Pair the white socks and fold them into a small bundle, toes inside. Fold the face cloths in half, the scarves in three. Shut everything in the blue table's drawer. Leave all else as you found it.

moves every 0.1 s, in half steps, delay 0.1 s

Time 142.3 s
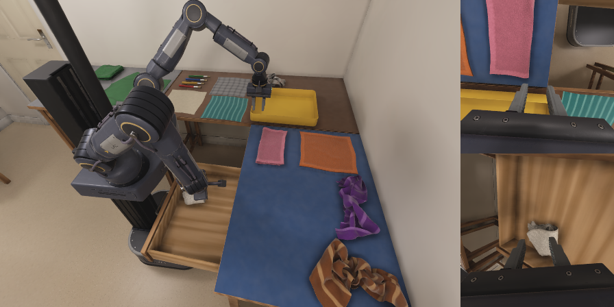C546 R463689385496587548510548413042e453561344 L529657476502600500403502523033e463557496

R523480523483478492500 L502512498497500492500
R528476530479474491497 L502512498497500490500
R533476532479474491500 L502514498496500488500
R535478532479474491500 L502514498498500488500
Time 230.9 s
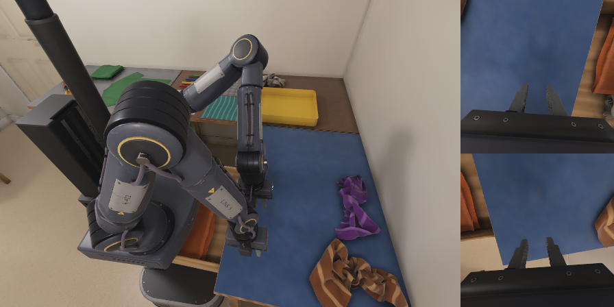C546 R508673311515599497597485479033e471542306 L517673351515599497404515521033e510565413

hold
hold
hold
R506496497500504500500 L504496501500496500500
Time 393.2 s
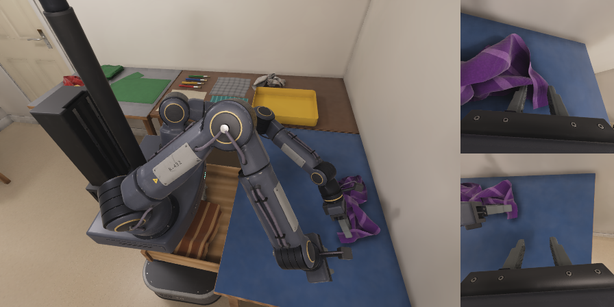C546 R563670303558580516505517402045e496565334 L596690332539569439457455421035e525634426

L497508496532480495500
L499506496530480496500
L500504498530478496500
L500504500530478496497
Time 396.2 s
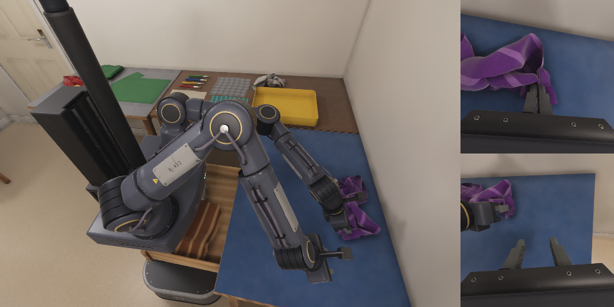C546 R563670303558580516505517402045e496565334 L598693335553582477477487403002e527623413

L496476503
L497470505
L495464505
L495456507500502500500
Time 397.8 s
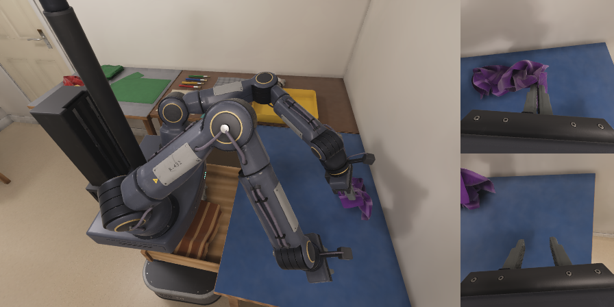C546 R563670303558580516505517402045e496565334 L594655349551583476456501410002e526599432

L489442522512516496500e492470515
L489444520512516496500
L487444520510518497500
L487442520510518497500
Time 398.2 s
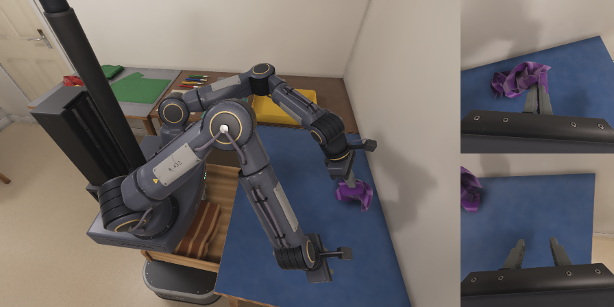C546 R563670303558580516505517402045e496565334 L591644353550583476445509417002e523592436

L487444520512516496500
L486444518512516496500e490476512
L484442518510518497500e492482513
L484444518510518499500
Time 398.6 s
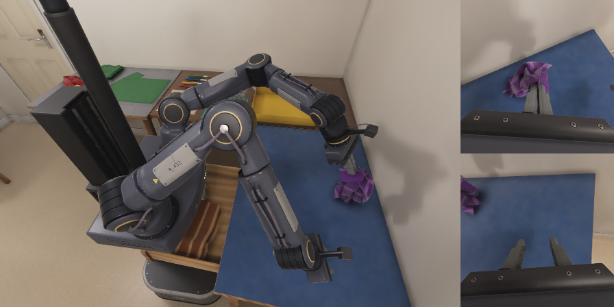C546 R563670303558580516505517402045e496565334 L589632358549584477436517425002e521587440

L484444518512516496500
L482444519512516496500
L482444519510518497500
L483444521510518497500
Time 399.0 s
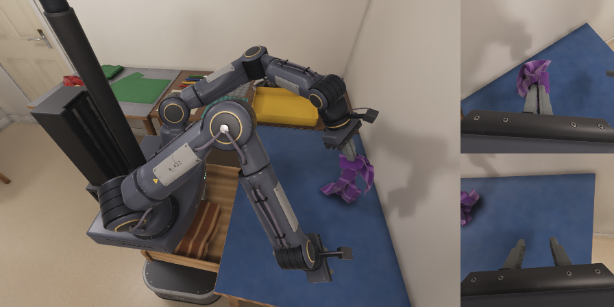C546 R563670303558580516505517402045e496565334 L586621361548585477427524435002e518580442

L481444519512518496500e489480508
L479444519514520496500
L479446519514522496500
L479446519514522496500
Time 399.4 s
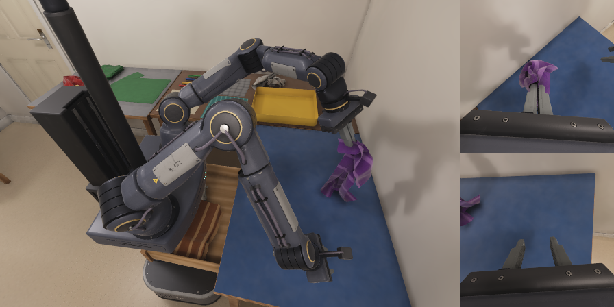C546 R563670303558580516505517402045e496565334 L582609366547585478420531449002e515575445

L478444517514522496500
L476446518514522496500
L474446518514522496500e486482504
L472446518514522496500e486484504
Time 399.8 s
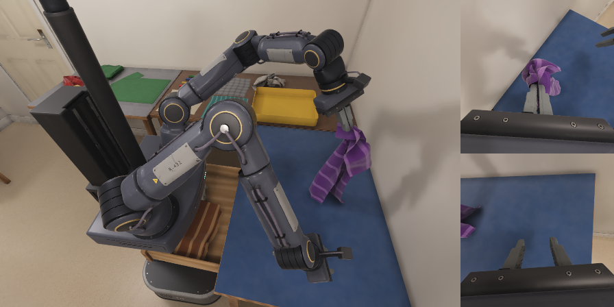C546 R563670303558580516505517402045e496565334 L578598369546586478414538466002e511570446

L472448518514520496500e486482504
L472448518513520494500e484478502
L472448518514522496500e484480502
L470450518514522496500e484480500
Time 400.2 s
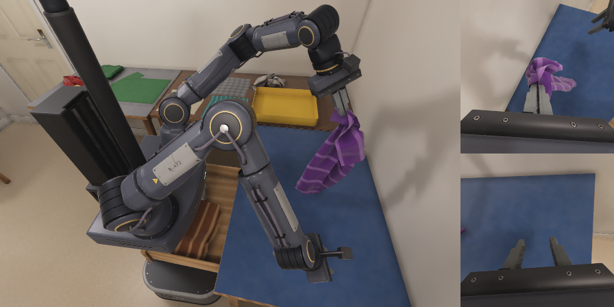C546 R563670303558580516505517402045e496565334 L572587373546587480411543483002e507566447

R498498500 L470448518514522496500e484480500
L470450516514520496500e484480500
L468448517514520496500e484480500
L466452517512520496500
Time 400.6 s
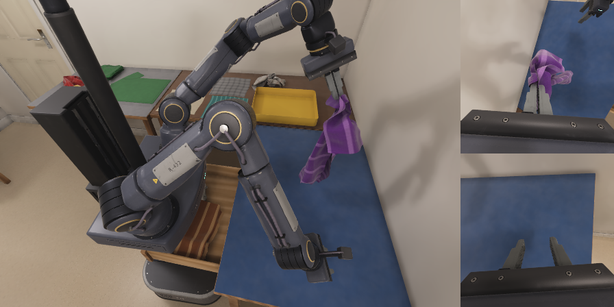C546 R563670303558580516505517402045e496565334 L567577377545587481411546502002e504561448

L466452517512520496500
L466452517512518496500
L467456513512516496500
L469462512510516497500
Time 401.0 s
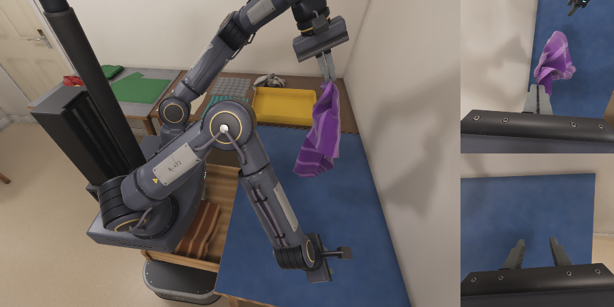C546 R563670303558580516505517402045e496565334 L560567381545588482414548518002e499556448

L473470510508514497500
L479476509508510497500e478480501
L483480507506508499500e480482499
L486484504504506499500e488490498
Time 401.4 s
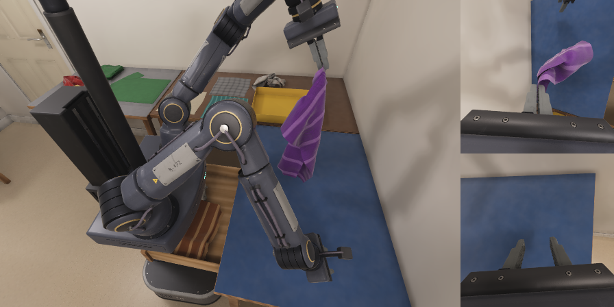C546 R563670303558580516505517402045e496565334 L556561383545588484417548528002e495553448

L492492503e498500498
hold
hold
hold
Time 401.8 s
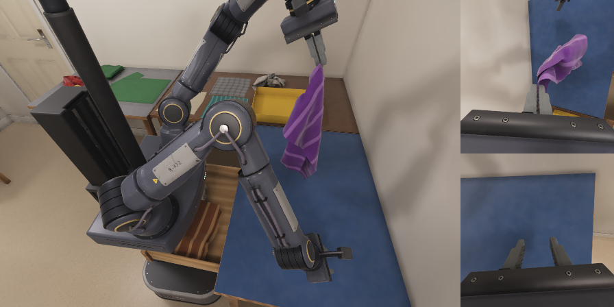C546 R563670303558580516505517402045e496565334 L555560383545588483418548530002e494552448

hold
hold
L496500499
hold
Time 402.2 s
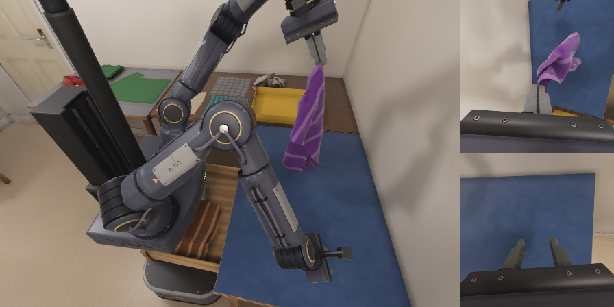C546 R563670303558580516505517402045e496565334 L554560383545588483418548530002e494552448

L496498499
hold
hold
hold
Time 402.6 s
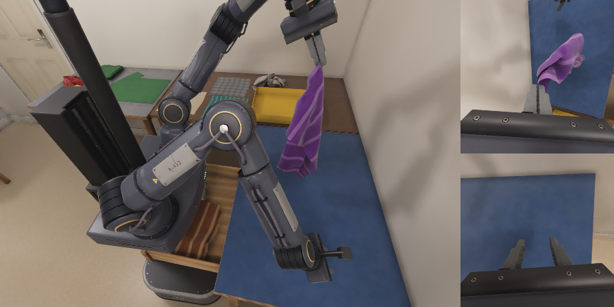C546 R563670303558580516505517402045e496565334 L554560383545588483418548530002e494552448

hold
hold
hold
hold
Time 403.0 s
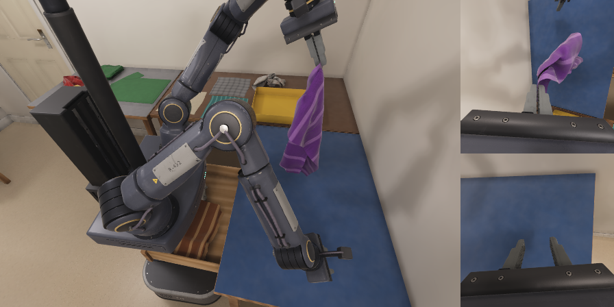C546 R563670303558580516505517402045e496565334 L554560383545588483418548530002e494552448

hold
hold
hold
hold
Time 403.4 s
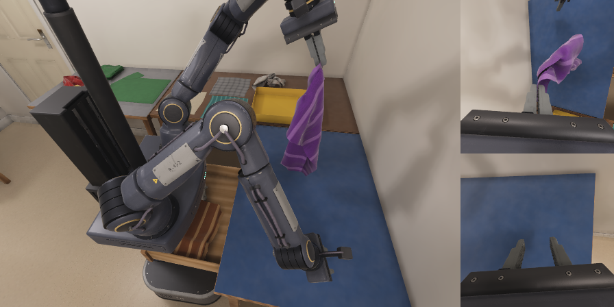C546 R563670303558580516505517402045e496565334 L554560383545588483418548530002e494552448

hold
hold
hold
hold
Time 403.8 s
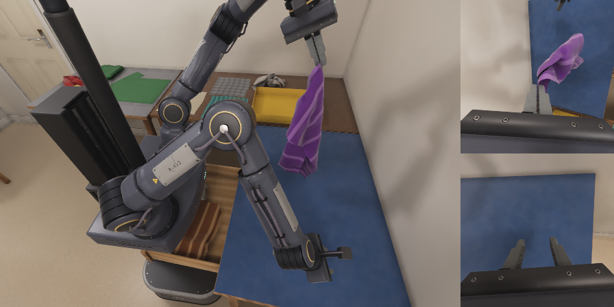C546 R563670303558580516505517402045e496565334 L554560383545588483418548530002e494552448

hold
hold
hold
hold
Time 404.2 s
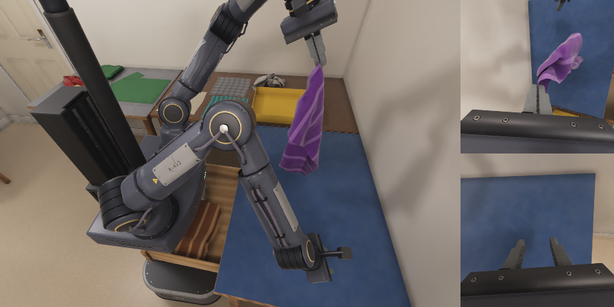C546 R563670303558580516505517402045e496565334 L554560383545588483418548530002e494552448

hold
hold
hold
hold
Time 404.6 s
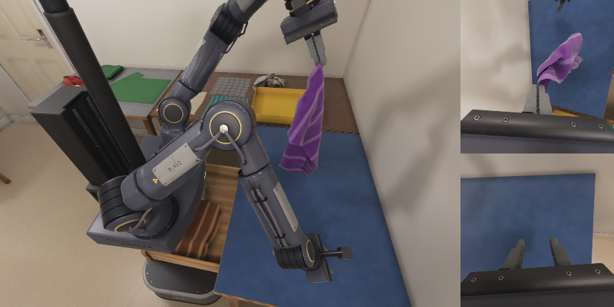C546 R563670303558580516505517402045e496565334 L554560383545588483418548530002e494552448

hold
hold
hold
hold
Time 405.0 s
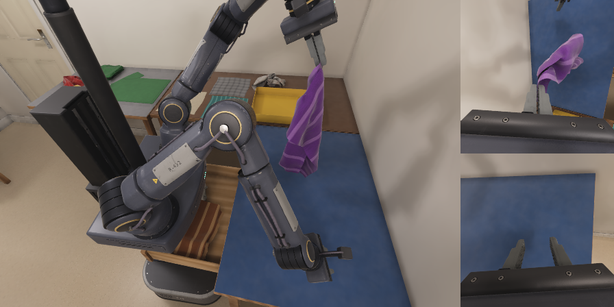C546 R563670303558580516505517402045e496565334 L554560383545588483418548530002e494552448

hold
hold
hold
hold
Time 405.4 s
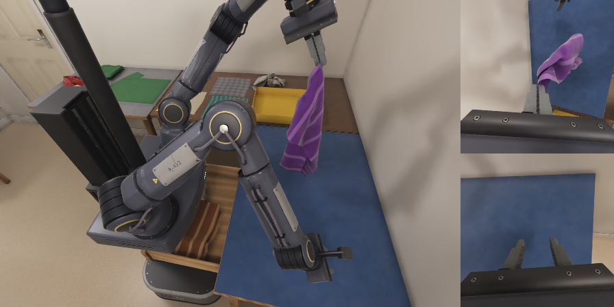C546 R563670303558580516505517402045e496565334 L554560383545588483418548530002e494552448

hold
hold
hold
hold
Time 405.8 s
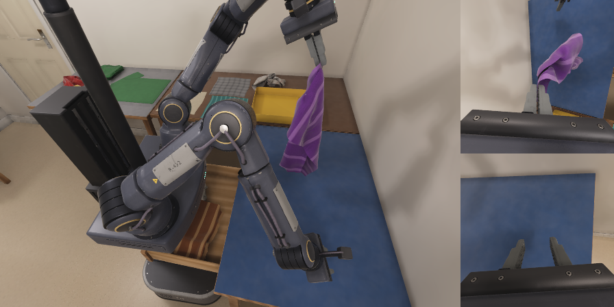C546 R563670303558580516505517402045e496565334 L554560383545588483418548530002e494552448

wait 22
L498500498498496500500
L498500498496492501500
L498500498494486501500
L498500500492482501500
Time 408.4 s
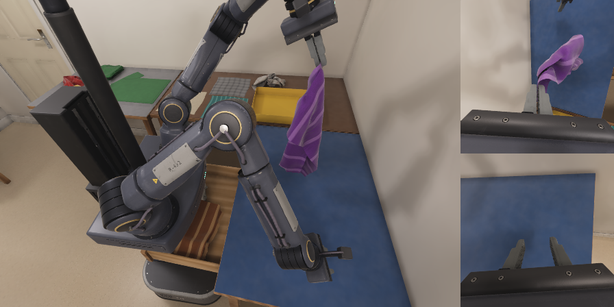C546 R563670303558580516505517402045e496565334 L554560383545588484416548524002e494552448

L498500498490476503500
L498500498490472503500
L498500498488470504500
L498500498488470502500
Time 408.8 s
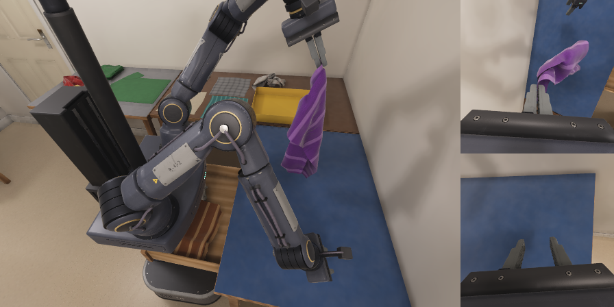C546 R563670303558580516505517402045e496565334 L555561383546588486412547504002e493551447

L498500498488470502500e503500495
L498500498488470504500
L498502498488470504500
L498502498488470504500
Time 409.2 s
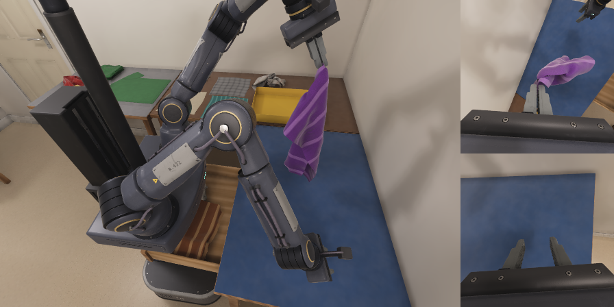C546 R563670303558580516505517402045e496565334 L555561382547588489412544481002e493550446

L498500498488470504500
L498500498488472504500
L498500498488470502500
L498500498488470502500
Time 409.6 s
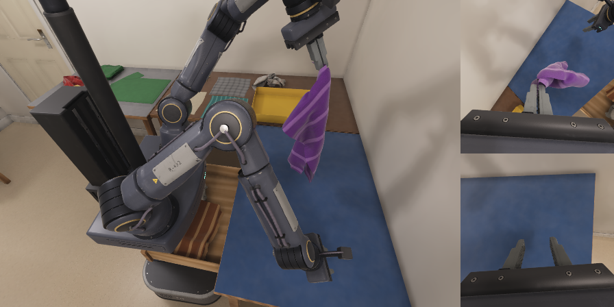C546 R563670303558580516505517402045e496565334 L555562382547588491418540459002e492549445

L498500498488470504500
L498500498488470504500e507502491
L498502498488470504500
L498502498488472504500
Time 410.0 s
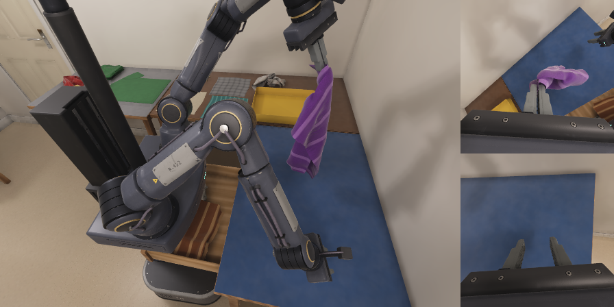C546 R563670303558580516505517402045e496565334 L555562382546589494428533439002e493549443

L498500498488470504500
L498500498488470502500
L498500498488470502500
L498500500488470504500
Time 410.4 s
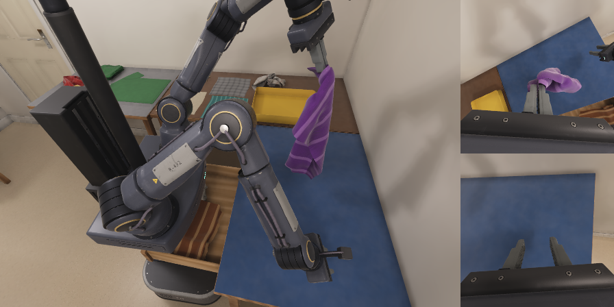C546 R563670303558580516505517402045e496565334 L555563381545589496443526422002e493548442

L498500500488470504500
L498500498488472504500e507504493
L498500498488472502500
L498500498488470502500
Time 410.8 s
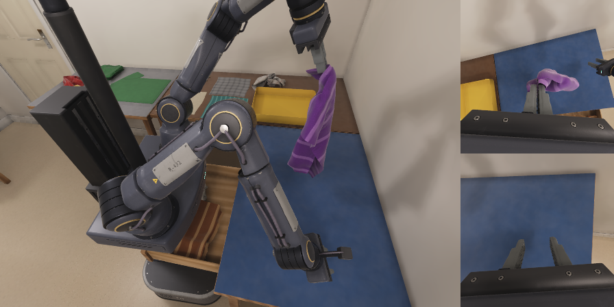C546 R563670303558580516505517402045e496565334 L555563381543590498460517410002e493548440

L498500498486470500500
L498498498486472500500
L498500500488470500500
L498500500488470502500
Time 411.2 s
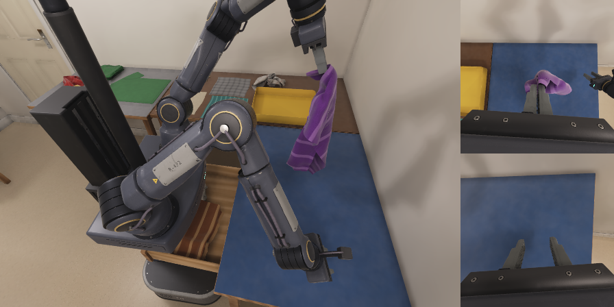C546 R563670303558580516505517402045e496565334 L555563381543590499480508402002e493548439

L498500498488470502500e507504493
L498500498488470502500
L498500498488470500500
L498500500488470500500
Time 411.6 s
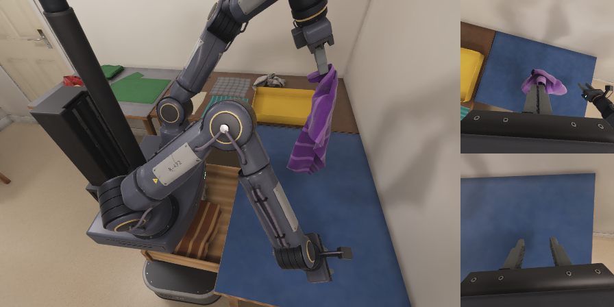C546 R563670303558580516505517402045e496565334 L556563381543590500502500400002e493548438

L498498500486472500500
L498498498486472500500
L498500498488470502500
L498500498488470502500
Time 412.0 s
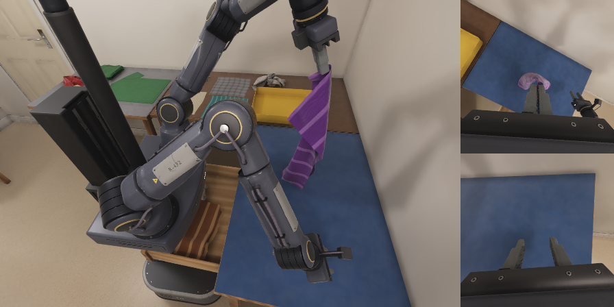C546 R563670303558580516505517402045e496565334 L556564381542591501523490403002e493547437

L500500498488470500500
L498500500488470500500
L498500498486470500500e507506495
L498498498486472502500
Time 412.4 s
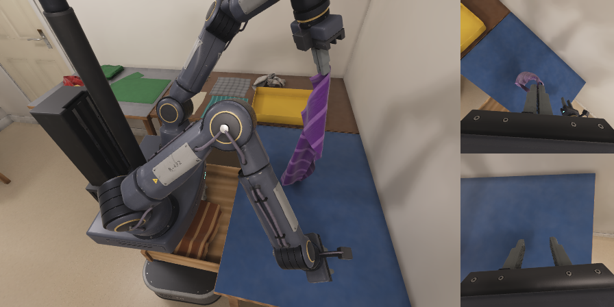C546 R563670303558580516505517402045e496565334 L556564380541591501544482412002e493547436

L498500500488470502500
L498498500488470500500
L498498498488472500500
L498498498490476501500
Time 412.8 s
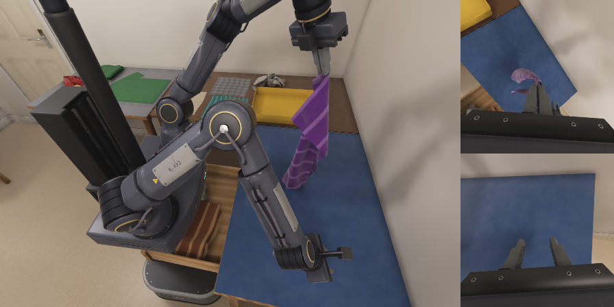C546 R563670303558580516505517402045e496565334 L556564380540592502561474425001e493547435

L498500500492480501500
L498500500492482499500
L498498500494484499500
L496498501494486501500
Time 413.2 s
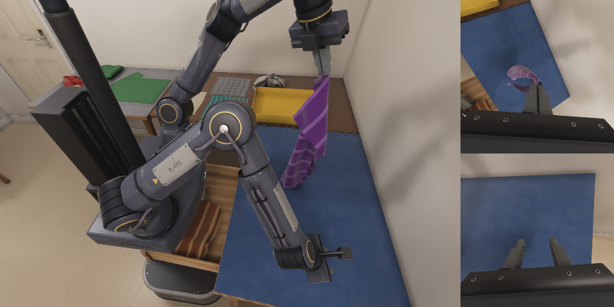C546 R563670303558580516505517402045e496565334 L556564380540592502571471436001e493547435

L498500500496492501500
L498500500498494500500
hold
hold
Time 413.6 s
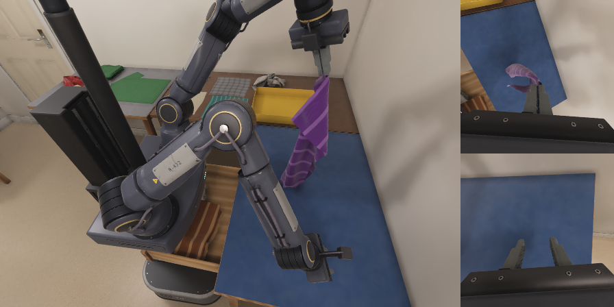C546 R563670303558580516505517402045e496565334 L556564380539592502574470440001e493547434

hold
hold
hold
hold
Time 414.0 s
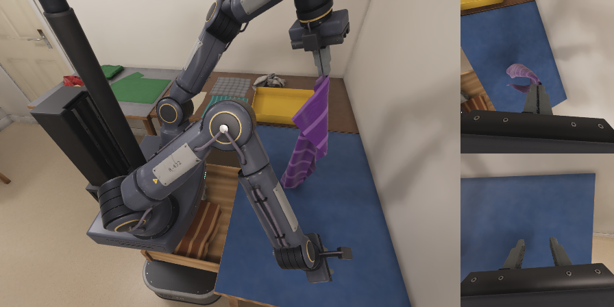C546 R563670303558580516505517402045e496565334 L556564380539592502574470440001e493547434

hold
hold
hold
hold
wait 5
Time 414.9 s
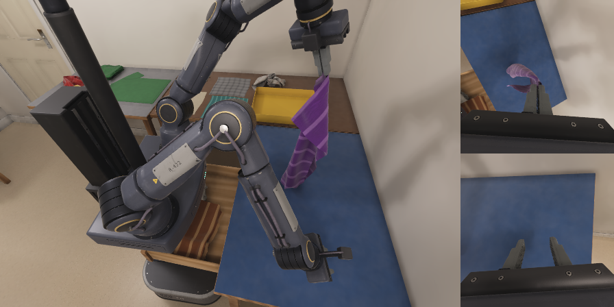C546 R563670303558580516505517402045e496565334 L556564380539592502574470440001e493547434

hold
hold
hold
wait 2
L498498502498496500500
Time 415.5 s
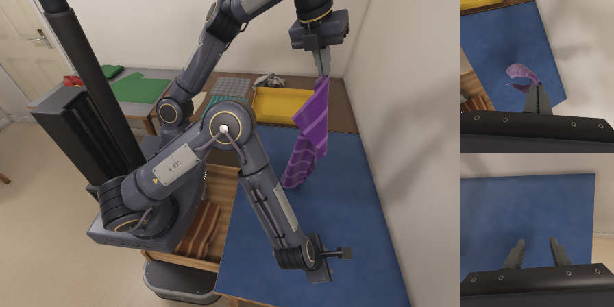C546 R563670303558580516505517402045e496565334 L556564380539592502574470440001e493547434

L498498502496492499500
L501500504494488499500
L501500506492484499500
L503500508490480499500
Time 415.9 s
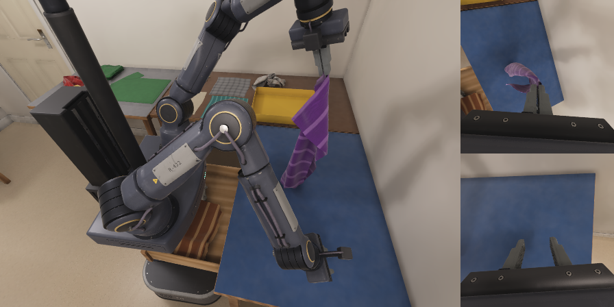C546 R563670303558580516505517402045e496565334 L557564381539592501579468447001e492547435

L503500508490478499500
L505502509488476500500
L505502509488474500500e505504507
L505500509488474500500e505504507
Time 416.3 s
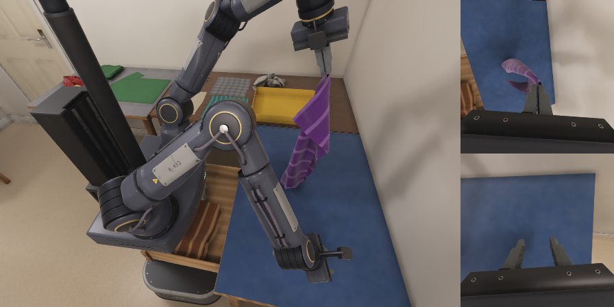C546 R563670303558580516505517402045e496565334 L558565382539592500586464465001e492547437

L503500508488476500500e503504506
L503502510488476500500
L503502510488474498500
L505500507490474497500
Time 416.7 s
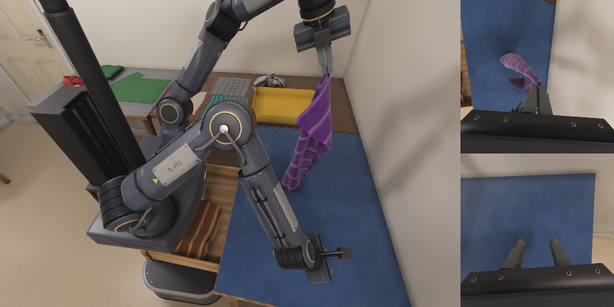C546 R563670303558580516505517402045e496565334 L560565384539592499591461485001e492547438

L505500507490476499500
L505500507488476500500
L503500510488476500500
L503500510488476500500
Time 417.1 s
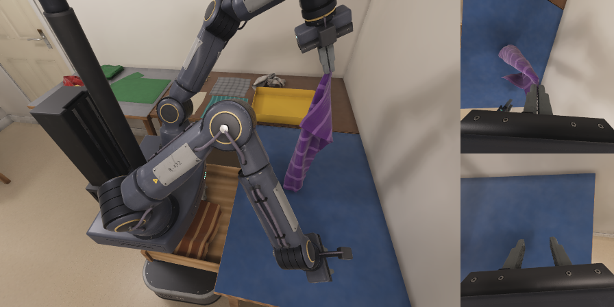C546 R563670303558580516505517402045e496565334 L561566386540592499592460504001e491546439

L503500508488476500500
L505502507490476499500
L503502508490478499500
L503500506492482499500
